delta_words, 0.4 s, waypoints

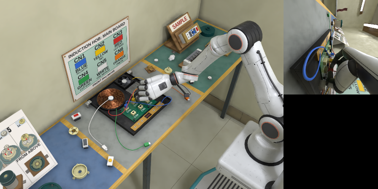R -14 1110 1054, -71 56 43, -60 -16 -78, 2, tips 24 50 153, 27 82 156, 9 64 89, -15 62 79, -31 59 72. Base. Camera 1153, 0 73 69, 100 0 0

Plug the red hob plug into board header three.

R down 9 tipnear 1 close 2t504513495i502486492m500499500r499500499l501499500 B500500500
